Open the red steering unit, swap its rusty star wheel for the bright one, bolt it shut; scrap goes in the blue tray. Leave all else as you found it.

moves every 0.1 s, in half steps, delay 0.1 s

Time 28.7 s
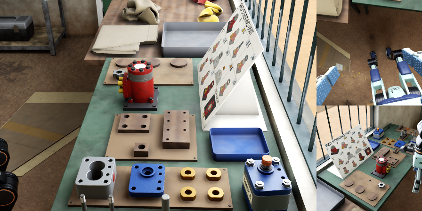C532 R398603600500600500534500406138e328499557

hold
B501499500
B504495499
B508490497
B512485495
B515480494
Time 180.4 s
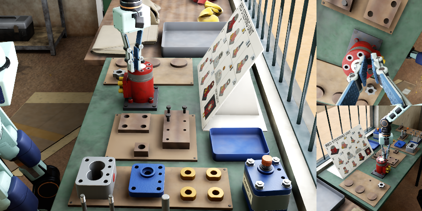C532 R478640532499600500434499425012e415509521

R504498504501392499500
R504498501501434499500
R504498498501484499510
R503498497501546499507
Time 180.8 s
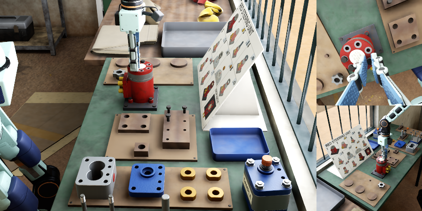C532 R479639533500600500490500401015e416509518

R498500496500594500500
R496500496500616500500
R494500495500620500500
R494500495499618501500
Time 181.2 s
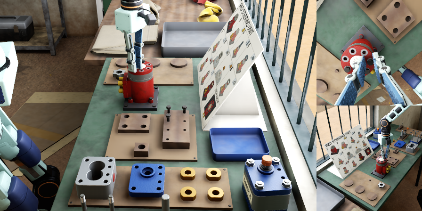C532 R479639532500600500422500437019e414509523

R493502499499618501500
R493502502499618501500
R492500500500616500500
R493500502500616500500e485508536
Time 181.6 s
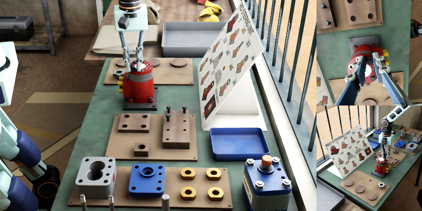C532 R477639532500600500401500510019e412510529

R494502503499602501489
R499500501499520501500
R506500497500432500500
R507500496501390499500
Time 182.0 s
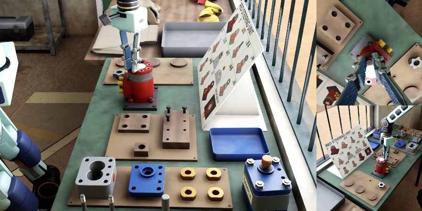C532 R477639532500600500407500538013e411511531

R507500498501380499500
R507498498501380499500
R508498500501382499495
R507498501501384499500
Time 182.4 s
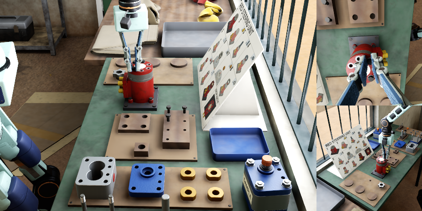C532 R478640532500600500413500450012e414510524

R509498503500384497500
R507498504501382499500
R507498504501388499500
R504498501501432499500
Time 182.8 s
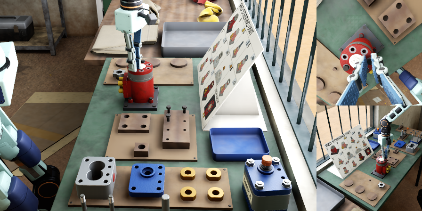C532 R479640533499600500482500402012e416509519

R504498498501486499510
R503498497500546500507
R501498493499594499500
R496502496500614500500
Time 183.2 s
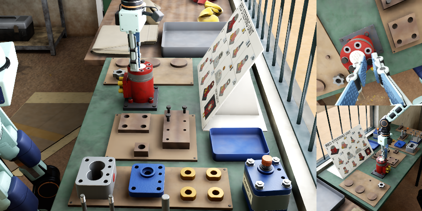C532 R479639532499600500468500405019e415509520

R494500497500620500500
R496500496500620500500
R494500497499618501500
R493502499499618501500
